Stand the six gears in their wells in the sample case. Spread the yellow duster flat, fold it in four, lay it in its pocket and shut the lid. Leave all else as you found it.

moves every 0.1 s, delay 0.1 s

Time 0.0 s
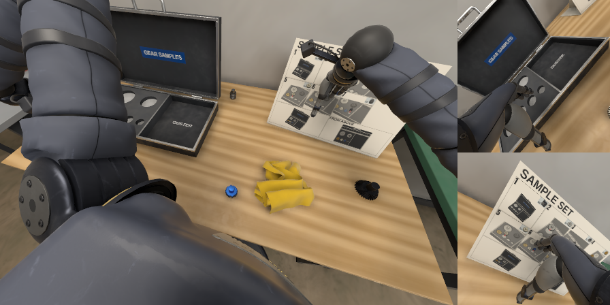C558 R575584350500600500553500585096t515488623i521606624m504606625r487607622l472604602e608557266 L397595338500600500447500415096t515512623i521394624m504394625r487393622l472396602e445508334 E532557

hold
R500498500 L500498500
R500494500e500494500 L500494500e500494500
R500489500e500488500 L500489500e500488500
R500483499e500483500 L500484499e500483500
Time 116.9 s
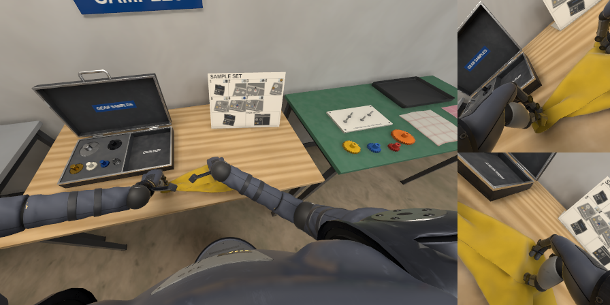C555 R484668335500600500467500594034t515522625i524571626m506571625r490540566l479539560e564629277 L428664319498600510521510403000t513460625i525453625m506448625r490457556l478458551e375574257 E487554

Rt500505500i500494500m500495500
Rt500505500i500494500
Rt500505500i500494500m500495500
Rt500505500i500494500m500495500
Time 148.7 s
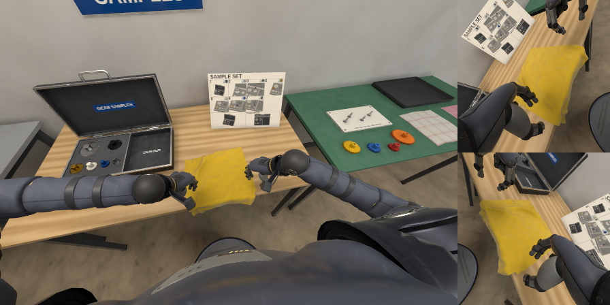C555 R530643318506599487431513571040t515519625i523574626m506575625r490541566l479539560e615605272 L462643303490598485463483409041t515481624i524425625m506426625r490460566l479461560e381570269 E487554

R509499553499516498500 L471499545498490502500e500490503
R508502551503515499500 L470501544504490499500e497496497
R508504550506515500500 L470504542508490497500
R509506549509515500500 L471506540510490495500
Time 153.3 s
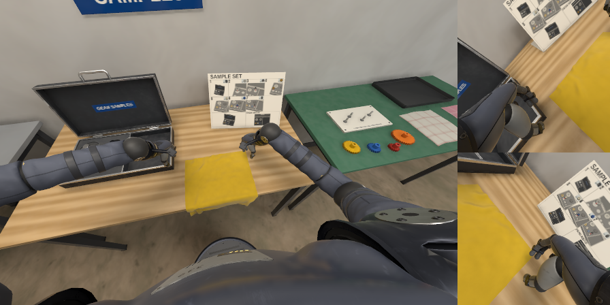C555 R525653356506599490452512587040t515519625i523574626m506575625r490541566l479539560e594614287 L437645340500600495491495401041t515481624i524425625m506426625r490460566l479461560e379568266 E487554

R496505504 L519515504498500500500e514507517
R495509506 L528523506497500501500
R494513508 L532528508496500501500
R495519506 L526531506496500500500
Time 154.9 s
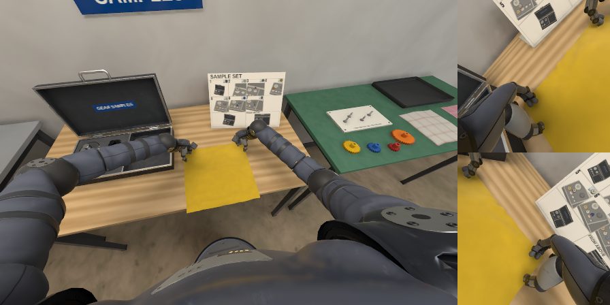C555 R519668378506599490452512587039t515519625i524572625m506574625r490541566l479539560e576614299 L447668362499599488491488401040t515481624i524427625m506426625r490460566l479461560e402580286 E487554

R498485516500500500500i500505500 L496484515500499500500
R500470502501502501500i500501500 L500471502501498500500
R502463486502505501500i500498500 L504464486502495501500m500501499
R505479467504509501500 L508478468504491501500
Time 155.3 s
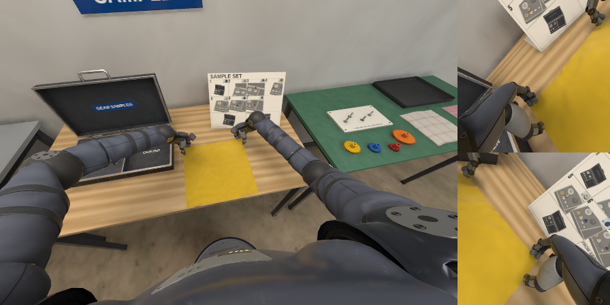C555 R518661384505599490453512587042t515519625i524577625m506575625r490541566l479539560e574610302 L445661368499599488492488401041t515481624i524425625m506425626r490460566l479461560e403577287 E487554

R507498454505512501500 L512498455505487500500e480505483
R507509450505514502500e526519460 L513510451505486500500e485513483
R506510454504513502500 L512510456505487500500e491516485
R505509464503510501500 L510509465504490500500e495515489
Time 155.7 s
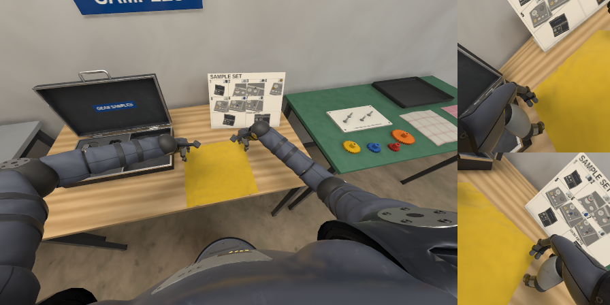C555 R521657368502600496468504595040t515519625i524575625m506575625r490541566l479539560e585617290 L450657352500600496510496401041t515481624i524425625m506426625r490460566l479461560e394577281 E487554

R504507475502507501500 L507506475503493500500
R502504487501504501500 L504504487501496500500
R500501496
hold
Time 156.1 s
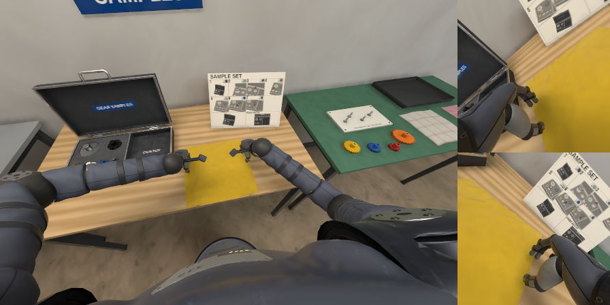C555 R522660356499600500479499598040t515519625i524575625m506575625r490541566l479539560e589621280 L453660341500600501521501402041t515481624i524425625m506426625r490460566l479461560e393582278 E487554

hold
hold
hold
hold
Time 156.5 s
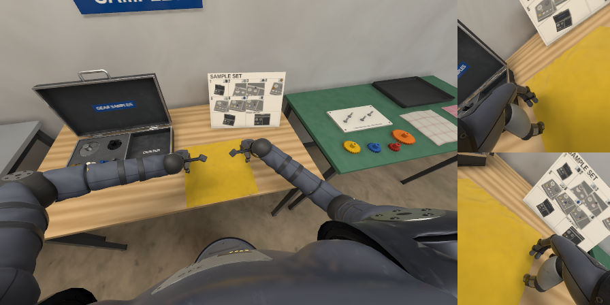C555 R522660356500600500479500598040t515519625i524575625m506575625r490541566l479539560e589621280 L453660341500600500521500402041t515481624i524425625m506426625r490460566l479461560e393582277 E487554

R500500499
hold
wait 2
R500511496 L500511495
R500521493500499499500 L500521491500499500500
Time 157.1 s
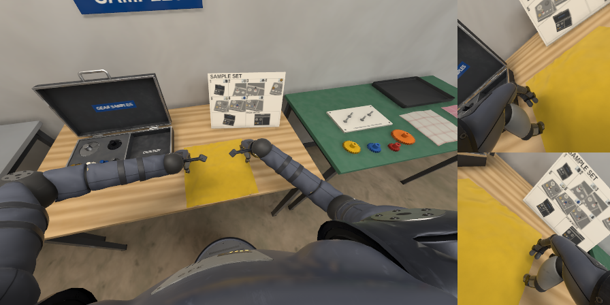C555 R522660355500600500479500598040t515519625i524575625m506575625r490541566l479539560e589621280 L453660341500600500521500402041t515481624i524425625m506426625r490460566l479461560e393582277 E487554

R499523494 L500523492
R500519497 L500520496
R500511499 L500512498
R501506499 L499505499t500499500
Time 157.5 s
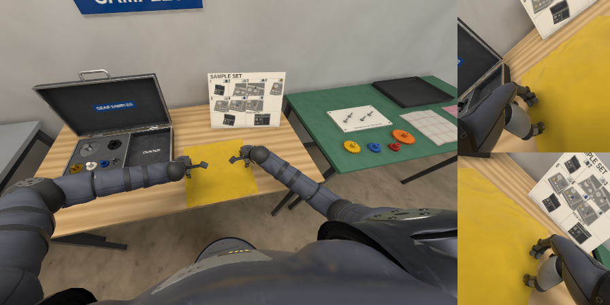C555 R522668353500600500478500598041t515519625i524574625m506574625r490541566l479539560e589623277 L453669338500600500522500402041t515482624i524425625m506426625r490460566l479461560e394587276 E487554

hold
L499505500
Rt501504500i500496500m500496500 Lt501496500i500504500m500503500
Rt501505500i500495500 Lm500504500
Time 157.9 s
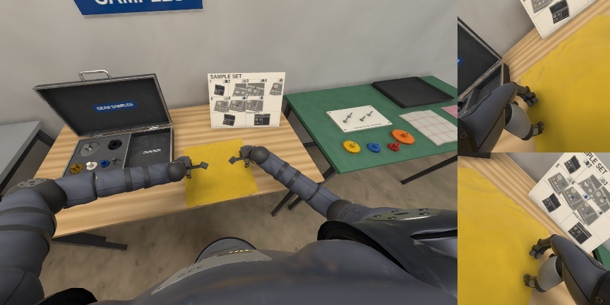C555 R522669354500600500478500598039t514520624i524574625m506574625r490541566l479539560e588623277 L453669338501600500522500402039t515481624i524426625m506426625r490460566l479461560e394588276 E487554

Ri500495500m500496500 Li500505500
Rt501505500i500495500m500496500 Lt500496500i500505500m500504500
Rt501505500i500495500m500496500 Lt500496500i500505500m500504500
R501506501500500500500t501506500i500494500m500496501 Li500505500
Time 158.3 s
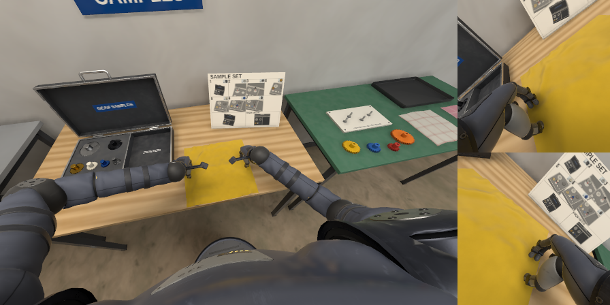C555 R522669354500600500478500598032t514521625i524568626m506568625r490541566l479539560e588623277 L453669338501600500522500402033t514479624i524432625m506432625r490460566l479461560e394588277 E487554

Rt501501500i500494500m500496501 Lt501500500i500505500m500504501
Ri500494500m500495500 Li500505500m500504501
R501506501i500494500m500495500 Li500505500m500504500
Ri500494500m500495500 Li500505500m500505500
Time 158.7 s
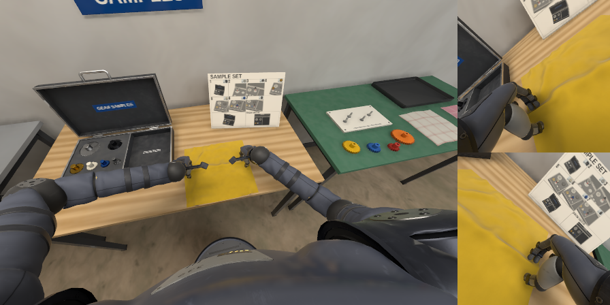C555 R522669354500600500478500598026t514521625i524561626m506562625r490541566l479539560e589623277 L453669338501600501522500402029t515481624i524438625m506437625r490460566l479461560e394588276 E487554

Ri500494500m500495500 Li500505500m500505500
Ri500493500m500495500 Li499506500m500504500
Ri500493500m500495500 Li499506500m500505500
Ri500493499m500495500 Li500506500m500504500
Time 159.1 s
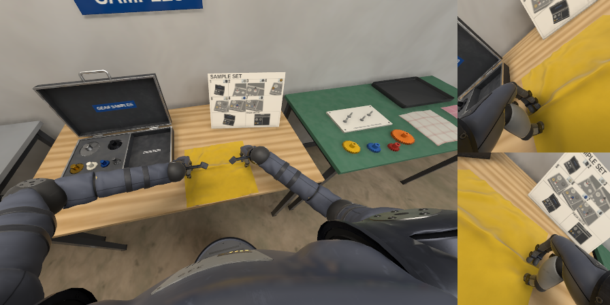C555 R522668354500600501478499598019t515521625i524553626m506556625r490541566l479539560e589623277 L453669338501600501522501402023t515481624i524444626m506442625r490460566l479461560e394588276 E487554

Ri499493498m500495500 Li500506500m500504500
Rm500495500 Li500506499m500504500
Rm500495500 Lt500499500i500506498m500504500
Rm500496500 Lm500504500
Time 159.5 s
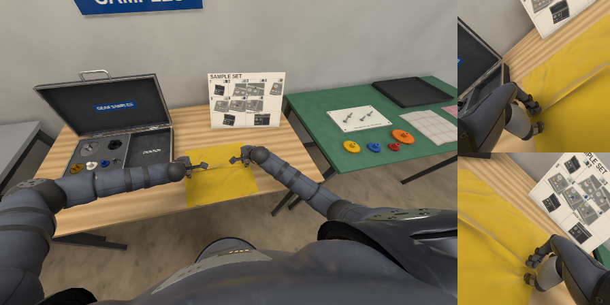C555 R522669354500600500478500598012t515522625i523547625m506550625r490541566l479539560e589623277 L453669338501600501522500402016t515480624i524451625m506447625r490460566l479461560e394588276 E487554

Rt501509499m500499499l500500499 Lm500504500
Rt501518496i498495498m500496497r500500498l500500497 Lm500504500
Rt502526493i497492496m499493495r500500497 Lt501491499i499499500m500501499
Rt502523494i497491496m499492496l501500497 Lt501482497i498503499m500503497r500499498l500499498
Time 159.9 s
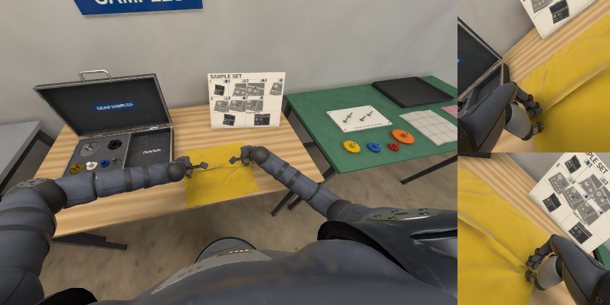C555 R522669354500600500478500598000t514531623i523545624m506546623r490541564l478539557e588623277 L453669338501600500522500402011t515479624i524454624m506453624r490460566l479461560e394588276 E487554

Rr500500497l501501498 Lt502475494i497507497m499506495r500500497l501500497
Rr500500497l501501498 Lt502478494i498508497m499507496r500500497l501500497
Rt503520493m499491496l500500498 Li498508497m499508497r500500497l501500497
Rt503521493r500500497l500500498 Lt501482495r500500497
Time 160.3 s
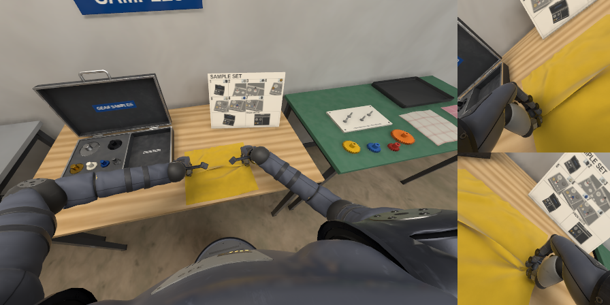C555 R522669354500600500478500598000t514531624i523544624m506546624r490541561l479540555e589623277 L453669338501600500522500402000t517470623i524456624m506454623r490460562l479461556e394588276 E487554

Rl500500498 Lt500480494m499509497r500500497l500500498
Rr500501497l500501498 Lr500500497l500500498
Rt503522493l500501498 Lt500479493m499508496l500500498
Lt500478493r500499497l500499498
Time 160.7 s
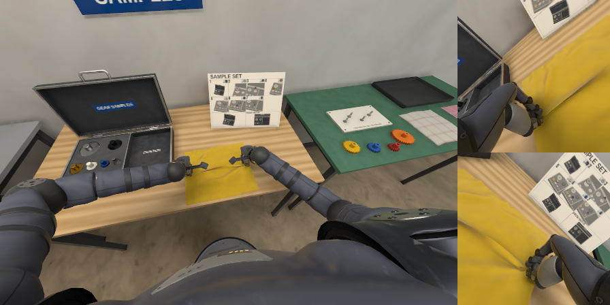C555 R522669354500600500478499598000t514531624i523544624m507545624r490541558l479541552e589623277 L453669338500600501522501402000t517470624i524456623m507456624r491460559l479461554e394588276 E487554

Rr499501499l500501499
Ll500499499
Rr500501499 Lr499499499l500499499
Rr500501499
Lr499499499l500499499
Lr500498499
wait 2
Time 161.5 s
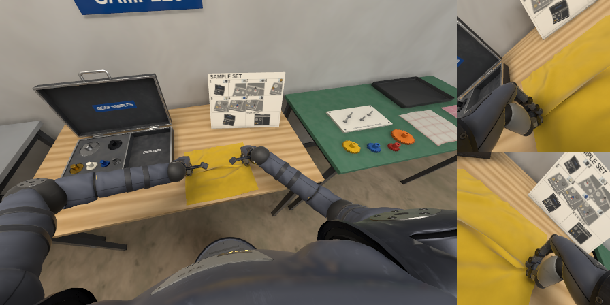C555 R522669354500600500478500598000t514531624i523544624m507545624r490543556l478542551e589623277 L453669338501600501522501402000t517469624i524456623m505456624r490457556l478458551e394588276 E487554

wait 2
R501493500 L499492499e498493502
R501479501 L499478500e494485503
R500462506501500500500 L498463505e491479503
R499452509502500501500 L497453509502500501500e491476504
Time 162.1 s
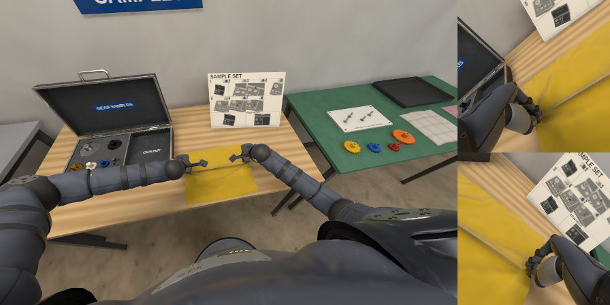C555 R522660354500600501478499598000t514533624i523544623m507545624r490543556l478542551e590621278 L453660338500600500522500402000t517464623i523458623m505457624r490457556l478458551e392582276 E487554

R497451517504500501500 L495451517504500501500e493475505
R496455526505500501500 L493455526505500502500
R494461534506500501500 L491461535506500502500
R493466540508501501500 L490466540508501502500
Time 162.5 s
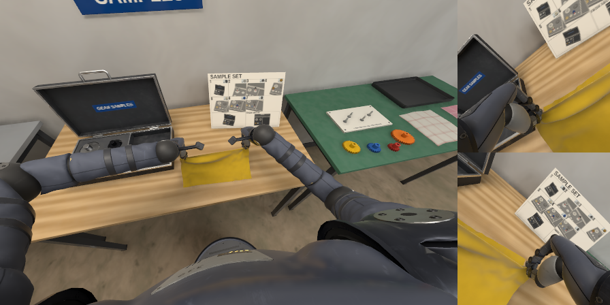C555 R520642363498600507478493597000t514533624i523544624m507545624r490543556l478542551e588618286 L451642347498600507522507403000t517464623i524457623m505457624r490457556l478458551e390575278 E487554

R493469542509501502500 L490469542509501502500e503484508
R494472539509500502500 L490472539509500502500
R497484524510500502500 L493483524510500502500
R502498504510500502500 L497498504510500502500
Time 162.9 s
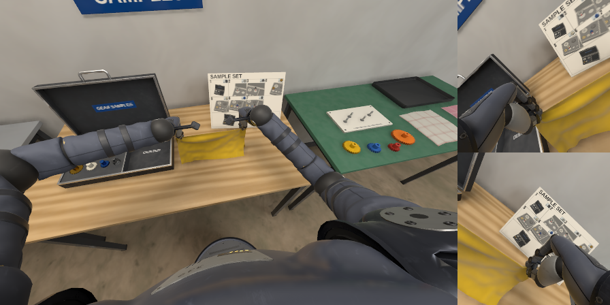C555 R517629380495598521479478595000t514533624i523544624m507545624r490543556l478542551e581614296 L447628365496598522521522405000t517464623i524457623m505457624r490457556l478458551e392568281 E487554

R506516481509500502500 L502516480508500502500
R509528464507500501500 L506529463506500502500
R510536457505500500500e523515455 L507536457505500501500e495526485
R510538457505500501500e522512453 L508538457505500501500e498526485
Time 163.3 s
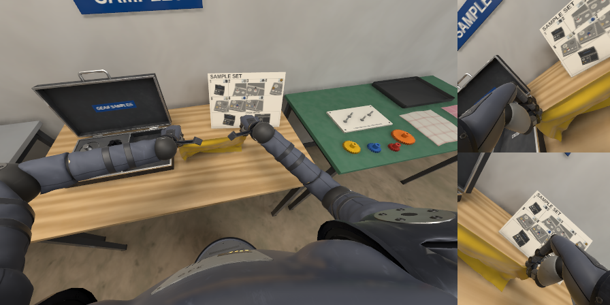C555 R519639369493595531480468593000t514534624i523544624m507545624r490543556l478542551e589620282 L449638354494595531520532407000t517464623i524457623m505457624r490457556l478458551e389577277 E487554

R510538458505500501500e519510451 L507539458505500501500e500528485
R510537458504500501500 L507538458504500501500e502529484
R510535458505500501500 L507535458505500502500e504528485
R510533459505500500500 L507533458505500502500e506528485
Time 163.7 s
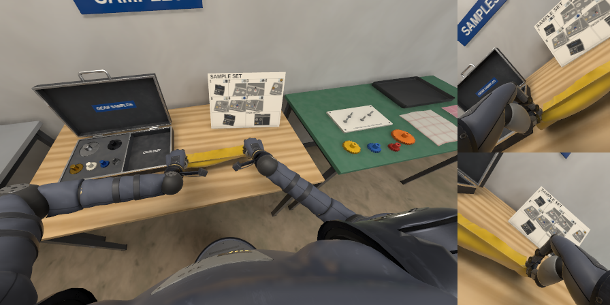C555 R523654351491592538481461590000t514534624i523544624m507545624r490543556l478542551e596624260 L452654336492592538519539410000t517464623i524457623m505457624r490457556l478458551e390589270 E487554

R509530459505500500500 L508531459505500501500e507527485
R508527462506500501500 L507528461506499501500e508525485
R507523468505500501500 L505522467505499501500e507521487
R506517475503500500500 L504517475503500501500e506515490
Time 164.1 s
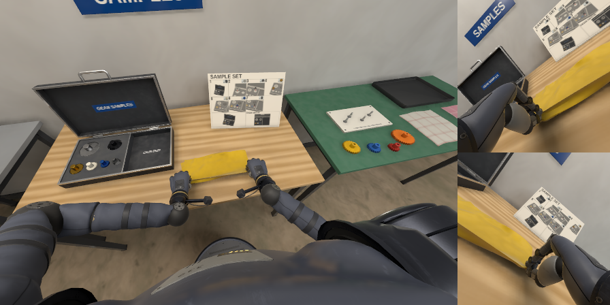C555 R526665336490589545482454587000t515534624i523544624m507545624r490543556l478542551e596624240 L456665321491588546519547414000t517464623i524457623m505457624r490457556l478458551e393599264 E487554

R504510486502499500500 L502510487
L500504495
hold
L499503499500500500500
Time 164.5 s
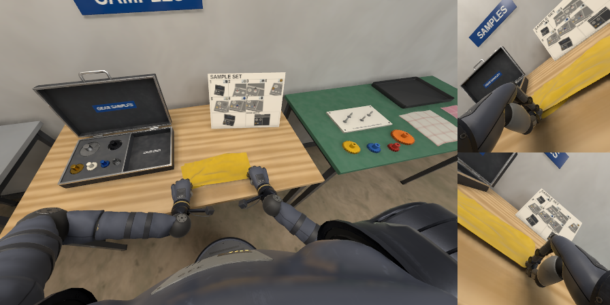C555 R527667333490588547481452586000t515534624i523544624m507545624r490543556l478542551e596624236 L457667318490588547519548414000t517464623i524457623m505456624r490457556l478458551e394601263 E487554

hold
hold
Ri497493497 Lt500485495
Rt502511496i499502500m499501498r500499502l500499501 L499502499t500492497i499499500m501498499r500501502l500501501
Rt501496500i501517503m500517502r500499503l501498503 Lt499507501i501483503m501484501r500501504l501502506
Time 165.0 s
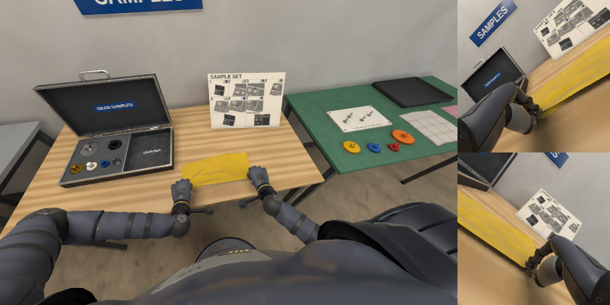C555 R527667333490588547481452586000t515534624i524544624m507545624r490543556l478542551e596624236 L457667318491588547519548414000t517463623i524456623m505456624r490457556l478458551e394601263 E487554

Rt500484501i501527503m500528502r500498508l500499505 Lt498518501i500470502m501474501r500503507l501502505
Rt499480502i502528500m499523501r500499505l500499504 Lt499522502i499471500m500472501r500502507l500501503
Ri499517499m499516499 Li499484499r500501505l500500502
Rt500486501i499508499r500500502l500500502 Lt499513501i499493500m500492500r500500502
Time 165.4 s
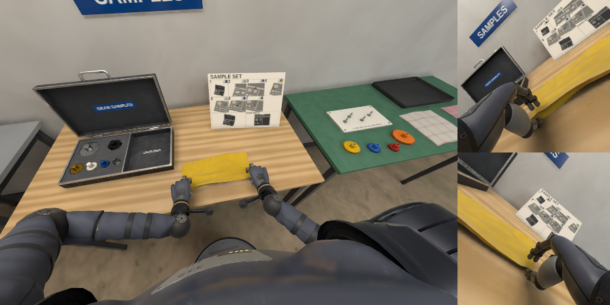C555 R527667333490588547481452586027t515528623i525569627m507570626r490541563l478540556e596624236 L456667318490588547519548414028t516474623i524431626m507432625r490460563l479461556e394601263 E487554

Rt500486501m500503500 Lt499513501i500498500m500498500r500500502l500500502
Rt500485501i500501500r500500502l501500502 Lt499514501l500500502
Rt499484501r500500502 Lt499514501
Rt499483501 Lt499515501l501500501
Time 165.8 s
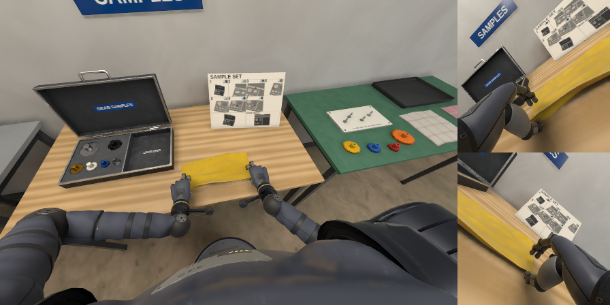C555 R527667333490587547481452585038t515524623i524577626m506577625r490541565l478540558e596624236 L456667318490588547519548414039t515477623i524424625m506424625r490460566l478461558e394601263 E487554

Rt499483501l500499501 Lt499515501l501500501
Rt499482501 Lt499516501
Rt499482501 Lt499516501
R501504497t499482501 L501503497t499517501
R504497493t499481501 L499496493t499517501
R507488490t499482500 L497487488t499517501
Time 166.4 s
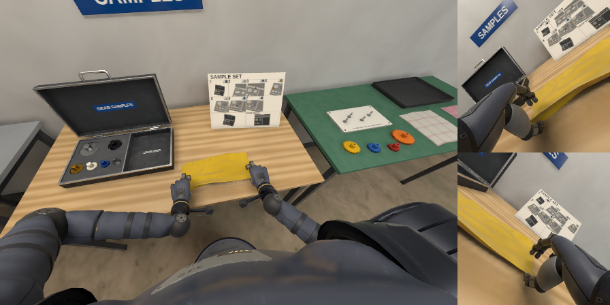C555 R528666333490587547481451585042t515520624i524577626m506576625r490540566l478539559e597623236 L456666318490588547519548415041t515480624i524424625m506424625r490460566l479461559e394601263 E487554

R506473492 L498472490499501501500e488489498
R502462498500498499500t500503500 L500462495498502501500t500495500e488482503
R495473506498494496500t501512500 L504473500494506502500t501488500e490481506
R489489513497490494500t501513500 L508489504490511504500t501488499e493481509
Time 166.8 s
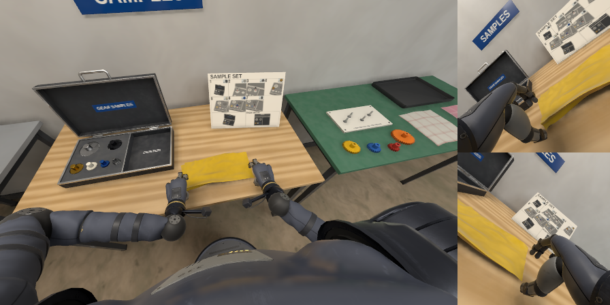C555 R529654331490588546478453585056t514506624i524577626m506576625r490540566l478539559e605619241 L456653314490589545516546413054t514492625i524424625m506424625r490460566l479461559e388594263 E487554

R488497516497488493500 L509497505488513504500e495481511
R488499516497487493500t500504500 L509498505488512504500t500497500
R488499515496487493500 L509498504488512504500
R488499515497488493500 L509498504488513504500
